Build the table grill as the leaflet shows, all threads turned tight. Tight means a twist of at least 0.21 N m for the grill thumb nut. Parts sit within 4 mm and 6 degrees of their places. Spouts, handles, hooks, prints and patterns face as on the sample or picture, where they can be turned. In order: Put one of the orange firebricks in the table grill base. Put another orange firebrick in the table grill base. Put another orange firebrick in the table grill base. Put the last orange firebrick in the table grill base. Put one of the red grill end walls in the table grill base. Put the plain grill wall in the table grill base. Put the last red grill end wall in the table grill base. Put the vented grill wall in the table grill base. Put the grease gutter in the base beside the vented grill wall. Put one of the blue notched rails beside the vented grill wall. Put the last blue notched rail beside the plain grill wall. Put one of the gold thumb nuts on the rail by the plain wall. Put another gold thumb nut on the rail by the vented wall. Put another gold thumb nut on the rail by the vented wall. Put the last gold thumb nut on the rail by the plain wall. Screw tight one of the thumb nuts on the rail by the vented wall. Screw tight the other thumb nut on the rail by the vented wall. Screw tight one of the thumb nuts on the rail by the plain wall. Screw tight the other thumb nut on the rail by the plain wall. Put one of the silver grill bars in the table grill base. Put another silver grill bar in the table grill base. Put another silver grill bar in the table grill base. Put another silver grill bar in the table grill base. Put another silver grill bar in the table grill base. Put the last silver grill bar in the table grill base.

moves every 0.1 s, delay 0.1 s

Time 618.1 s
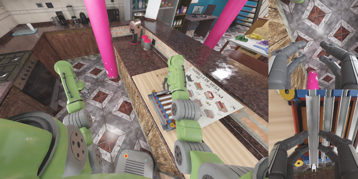C552 R569642366506599488527487405017t519484646i518517646m482517646r482484646e558593297 L404640353500600500401500487028t519522647i518478647m482478647r482523646e437603288

hold
R501500498
R502500498
hold
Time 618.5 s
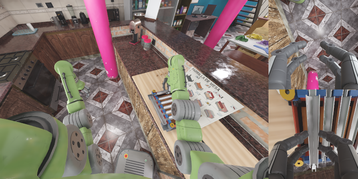C552 R570643366506599488527487405017t519484646i518517646m482517646r482484646e558593296 L404640353500600500401500487028t519522647i518478647m482478647r482523646e437603288

R502499498
hold
hold
R501502499
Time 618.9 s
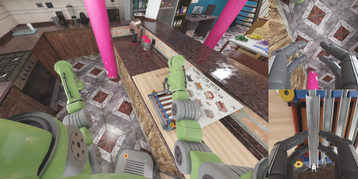C552 R570643366506599488527487405017t519484646i518517646m482517646r482484646e558593297 L404640353500600500401500487028t519522647i518478647m482478647r482523646e437603288

R502506500
R502508500500500499500
R501507500
R500506499501500499500
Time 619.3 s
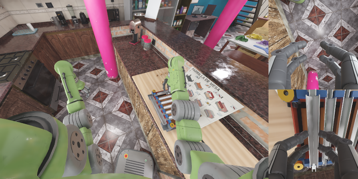C552 R571645366506599488527487405017t519484646i518517646m482517646r482484646e559594297 L404640353500600500401500487028t519522647i518478647m482478647r482523646e437603288

R499505498
R499504497500500500500
R499502498500500501500
R500502498499500503500
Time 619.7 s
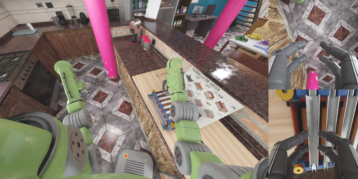C552 R570648366507599489527487405017t519484646i518517646m482517646r482484646e558596297 L404640353500600500401500487028t519522647i518478647m482478647r482523646e437603288

R502503499499500503500
R502502499500500502500
hold
hold
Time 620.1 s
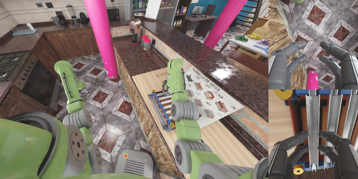C552 R570649366504599488527487405017t519484646i518517646m482517646r482484646e559597297 L404640353500600500401500487028t519522647i518478647m482478647r482523646e437603288

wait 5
Rt500520490i500469483m500470484r500528486
Rt500507497i500488496m500489496r500510496
Rt500499500i500501500m500501500r500500501
Rt500499500i500501500m500501500r500499500
Rt500499500i500502500m500501500r500499500
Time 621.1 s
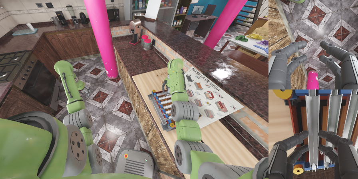C552 R570649366504599488527487405021t519482647i518519647m482519646r482482647e559597297 L404640353500600500401500487028t519522647i518478647m482478647r482523646e437603288

Rt500499500i500502500m500501500r500499500
Rt500499500m500501500r500499500
hold
R501498498
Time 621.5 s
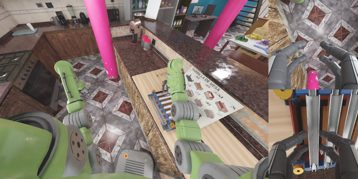C552 R570649366504599488527487405024t519481647i518521647m482521647r482481647e559597297 L404640353500600500401500487028t519522647i518478647m482478647r482523646e437603288

R500492499
R500485500
R501482500t500499500r500499500
R504482498
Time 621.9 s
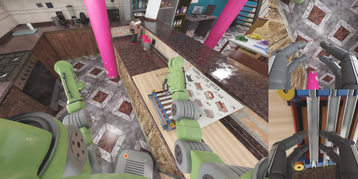C552 R570645366504599488527487405025t519480647i518521647m482521647r482480647e559595297 L404640353500600500401500487028t519522647i518478647m482478647r482523646e437603288

R511480492
R519478484501500501500
R530483475
R538490468502500501500
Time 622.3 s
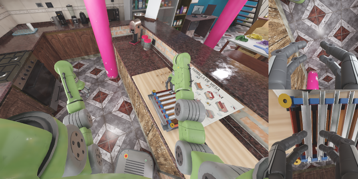C552 R576637362503599489527489404026t519480647i518521647m482521647r482480647e561590295 L404640353501600500401501487028t519522647i518478647m482478647r482523646e437603287

R542496464
R543499463502500500500
R543500463502500500500
R543499463502500501500
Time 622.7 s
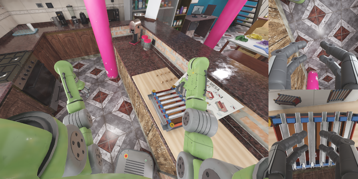C552 R592636349502600493527492404026t519480647i518521647m482521647r482480647e566591283 L404640353501600500401501487028t519522647i518478647m482478647r482523646e437603288

R542498463e513505478
R541499463501500500500
R541500462502500500500
R542499462502500501500
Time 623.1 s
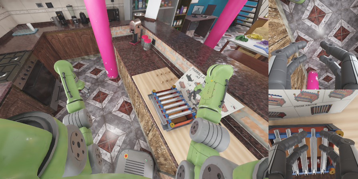C552 R610635334501600496527496404026t519480647i518521647m482521647r482480647e572593273 L404639353500600500401501487028t519522647i518478647m482478647r482523646e437603288

R542501462502500501500
R540503464502500500500
R534507469502500500500
R526509475
